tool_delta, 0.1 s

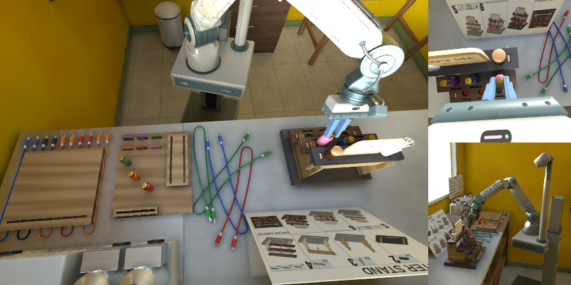R 361 513 254, 1 94 -35, -100 -1 -5, 17. Base. Camera 740, 1 92 40, 100 -1 0

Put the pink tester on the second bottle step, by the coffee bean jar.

R500487514502500500483 B500500500
